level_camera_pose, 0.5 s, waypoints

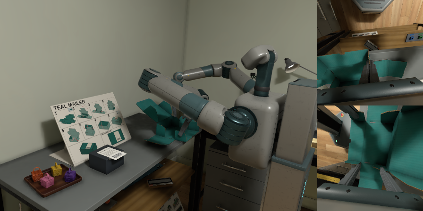R 175 496 1579, 12 99 -13, -86 16 49, 77. L 159 537 1347, -33 92 19, -50 0 -87, 2. Camera 1369, 1 27 96, 100 -5 0
R544624645512599487414516549077 L540634587467592519450500413002

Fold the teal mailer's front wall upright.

R544627645514598486415520548078 L536632589493600504450500413003
